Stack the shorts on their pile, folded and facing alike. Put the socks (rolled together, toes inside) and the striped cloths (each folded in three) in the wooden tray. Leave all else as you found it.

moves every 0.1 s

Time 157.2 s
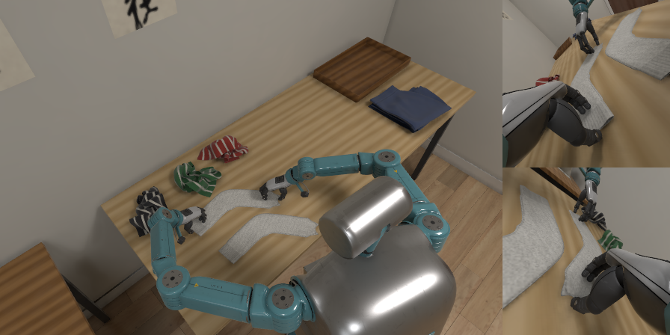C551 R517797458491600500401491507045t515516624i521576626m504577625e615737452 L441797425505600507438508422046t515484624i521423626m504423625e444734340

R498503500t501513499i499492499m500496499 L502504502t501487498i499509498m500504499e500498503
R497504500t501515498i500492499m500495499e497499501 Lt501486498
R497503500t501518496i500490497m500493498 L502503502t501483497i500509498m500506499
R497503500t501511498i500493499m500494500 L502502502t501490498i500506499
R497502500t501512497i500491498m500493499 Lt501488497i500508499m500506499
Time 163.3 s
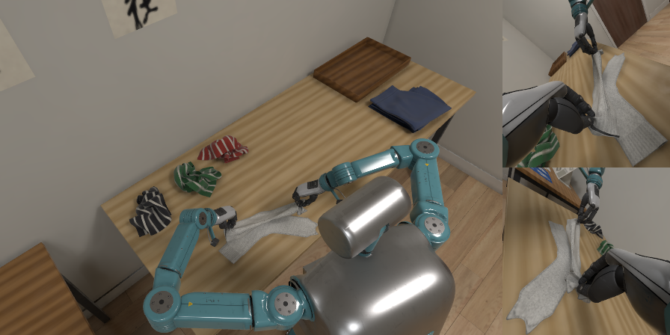C551 R544775435491600501401491513000t516542623i520556625m505553624e642724452 L475775412505600507433509426000t514455622i522446625m504446625e442723323

hold
hold
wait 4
R503505496 L499505494
R505510492 L498510487
R507512490 L497512484
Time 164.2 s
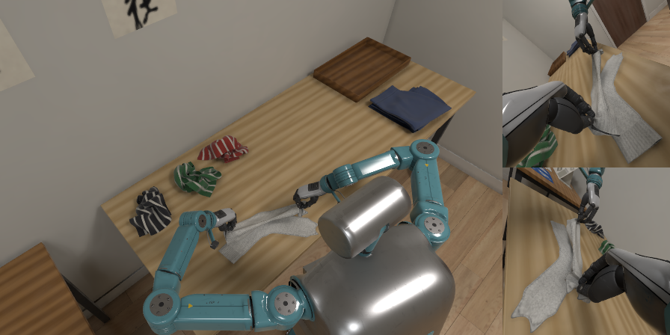C551 R545777434491600501401491513000t516542623i520556625m505553624e643725452 L474777409506600507433509426000t514455622i522447625m504446625e442724320

R507512490 L497512484
R507512491 L496512485
R506512491 L497512485
R504513492 L498513487
R503515493 L499515490
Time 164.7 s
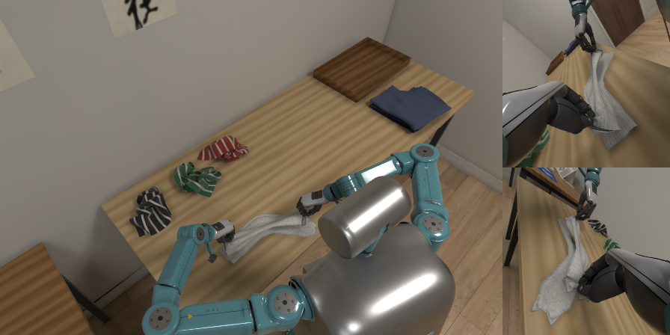C551 R548783429491600501401491513000t516542623i520556625m505553624e644730451 L473783401505600507433509426000t514455622i522447625m504446625e443726312

R502516493 L500516492
R502516494 L500515491
R502516494e499508499 L500515491
R502515494 L499515492
R502509496 L499510495
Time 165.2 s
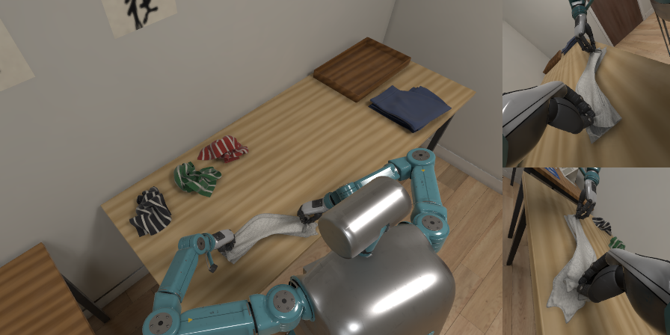C551 R549791426491600501401491513000t516542623i520556625m505553624e644735451 L473791397506600507433509426000t514455622i522447625m504446625e443727309

hold
R500500500
hold
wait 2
R499502500 L501502501
R498504500 L501504502
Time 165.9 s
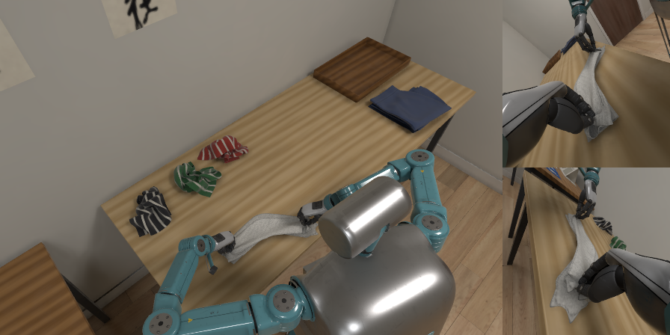C551 R549793425491600501401491513000t516542623i520556625m505553624e644736451 L473793397506600507433509426000t514455622i522447625m504446625e443728309

R497506500 L500505502
R497506500 L500505502
R497505500 L501505501
R497504500 L501505501
R498503500
